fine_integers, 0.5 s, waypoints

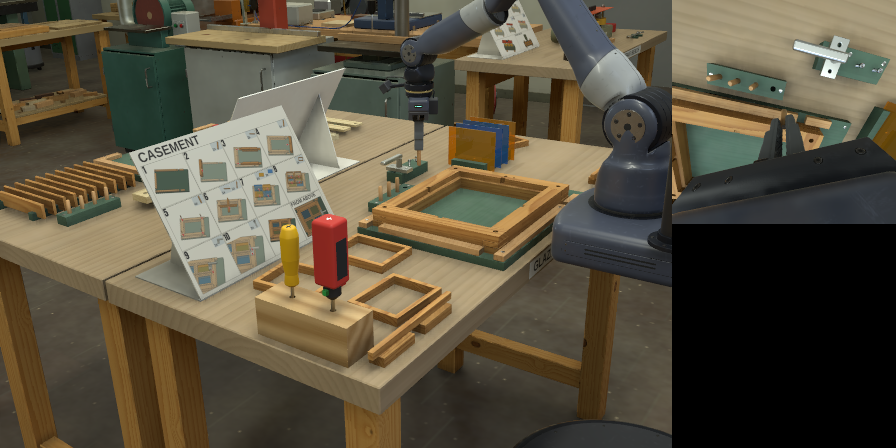R 588 -61 130, 0 0 -100, 49 -87 0, 8. Base. Camera -321 1456 642, 57 -73 -38, -80 -60 -4
58774,-6093,13050,-30392,-7952,-43,839,0,0,0

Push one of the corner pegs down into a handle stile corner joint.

52947,-13140,12380,-30402,-7957,91,0,7,49,-1
